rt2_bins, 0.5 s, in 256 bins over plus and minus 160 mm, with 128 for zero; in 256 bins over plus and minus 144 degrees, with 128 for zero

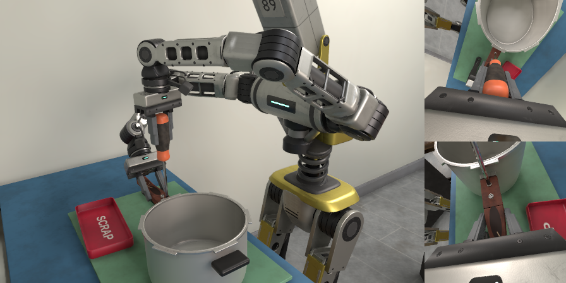R 458 -127 123, -3 70 -71, 100 3 0, 40. L 456 -53 317, 0 0 -100, 96 28 0, 35. Base. Camera 766 728 611, -47 -81 -35, -86 52 -3

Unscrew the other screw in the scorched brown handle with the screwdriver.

0 128 128 128 128 128 128 185 128 128 134 128 128 101 197 128 128 128
